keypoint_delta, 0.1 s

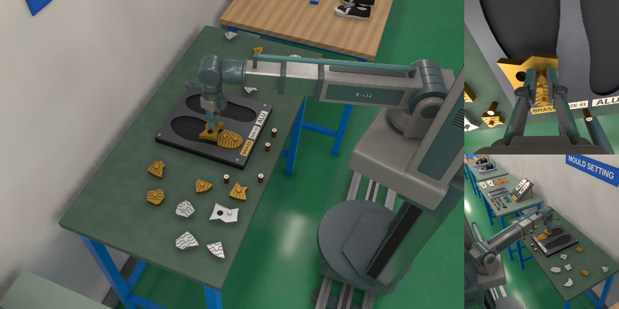R -70 1072 974, 0 100 0, 54 1 84, 13. Base. Camera 2009, 0 79 61, 100 1 0

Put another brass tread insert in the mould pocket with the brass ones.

R502517500505500511491500489 B500500500
